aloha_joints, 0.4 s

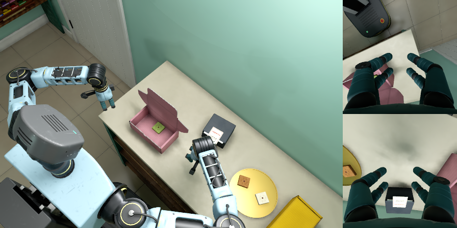R joints 83 66 -98 117 76 -74 -46, 436 -254 111, 11 2 -99, -16 99 0, 54, tips 18 -35 131, 19 35 131, -19 34 131, -19 -35 131. L joints 46 63 -52 126 74 -98 -65, 383 233 149, 0 -1 -100, 50 86 -1, 29, tips 19 22 131, 19 -23 131, -19 -23 131, -19 23 131. Torso joints 731. Base. Camera 54 -388 1270, 37 28 -89, 62 -79 1
[0.809, 1.095, -0.908, 2.199, 1.291, -1.715, -1.127, 0.26, 0.019, 0.022, 0.131, 0.019, -0.023, 0.131, -0.019, -0.023, 0.131, -0.019, 0.023, 0.131, 1.448, 1.152, -1.719, 2.042, 1.324, -1.284, -0.797, 0.48, 0.018, -0.035, 0.131, 0.019, 0.035, 0.131, -0.019, 0.034, 0.131, -0.019, -0.035, 0.131, 0.731, 0.000, 0.000, 0.000]

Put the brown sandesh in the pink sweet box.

[0.806, 1.094, -0.912, 2.198, 1.286, -1.712, -1.128, 0.27, 0.019, 0.023, 0.131, 0.019, -0.023, 0.130, -0.019, -0.022, 0.131, -0.019, 0.023, 0.131, 1.448, 1.222, -1.723, 1.737, 1.456, -1.257, -1.277, 0.48, 0.018, -0.035, 0.130, 0.019, 0.035, 0.131, -0.019, 0.035, 0.131, -0.019, -0.035, 0.131, 0.733, 0.000, 0.000, 0.000]
